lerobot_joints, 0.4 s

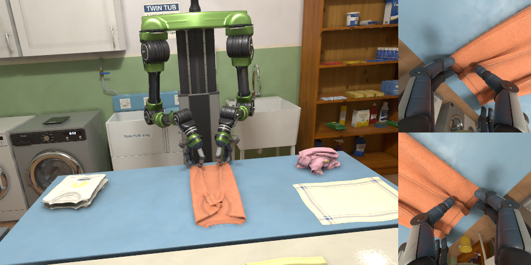R joints -29 -22 127 7 -66 169, 342 -60 888, 0 0 -100, -77 -64 0, 37, tips 0 -27 146, 12 26 147, -12 26 147. L joints -26 -23 128 8 -65 168, 341 79 888, 0 0 -100, 79 -61 0, 36, tips 0 27 146, 12 -26 147, -12 -26 147. Torso joints 677. Base. Camera 1620 -101 1458, -95 5 -31, 7 100 -6
{"right_j1.pos": -29.2, "right_j2.pos": -21.8, "right_j3.pos": 127.1, "right_j4.pos": 7.4, "right_j5.pos": -65.8, "right_j6.pos": 168.7, "right_grip.pos": 29, "right_thumb_x.pos": 0.0, "right_thumb_y.pos": -27.4, "right_thumb_z.pos": 145.7, "right_index_x.pos": 11.5, "right_index_y.pos": 26.1, "right_index_z.pos": 146.6, "right_middle_x.pos": -11.5, "right_middle_y.pos": 26.4, "right_middle_z.pos": 147.0, "left_j1.pos": -26.0, "left_j2.pos": -23.3, "left_j3.pos": 128.1, "left_j4.pos": 7.9, "left_j5.pos": -65.4, "left_j6.pos": 167.8, "left_grip.pos": 28, "left_thumb_x.pos": 0.0, "left_thumb_y.pos": 27.0, "left_thumb_z.pos": 145.6, "left_index_x.pos": 11.5, "left_index_y.pos": -25.9, "left_index_z.pos": 146.6, "left_middle_x.pos": -11.5, "left_middle_y.pos": -25.8, "left_middle_z.pos": 147.0, "t1.pos": 677.5, "forward.pos": 0.0, "left.pos": 0.0, "turn_left.pos": 0.0}

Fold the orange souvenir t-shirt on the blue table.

{"right_j1.pos": -29.2, "right_j2.pos": -22.1, "right_j3.pos": 125.2, "right_j4.pos": 7.5, "right_j5.pos": -63.6, "right_j6.pos": 168.4, "right_grip.pos": 29, "right_thumb_x.pos": 0.0, "right_thumb_y.pos": -27.5, "right_thumb_z.pos": 145.7, "right_index_x.pos": 11.5, "right_index_y.pos": 26.2, "right_index_z.pos": 146.5, "right_middle_x.pos": -11.5, "right_middle_y.pos": 26.5, "right_middle_z.pos": 147.0, "left_j1.pos": -25.6, "left_j2.pos": -23.4, "left_j3.pos": 126.1, "left_j4.pos": 8.5, "left_j5.pos": -63.8, "left_j6.pos": 167.2, "left_grip.pos": 28, "left_thumb_x.pos": 0.0, "left_thumb_y.pos": 27.1, "left_thumb_z.pos": 145.5, "left_index_x.pos": 11.5, "left_index_y.pos": -26.0, "left_index_z.pos": 146.5, "left_middle_x.pos": -11.5, "left_middle_y.pos": -25.9, "left_middle_z.pos": 146.9, "t1.pos": 677.5, "forward.pos": 0.1, "left.pos": 0.1, "turn_left.pos": 0.0}
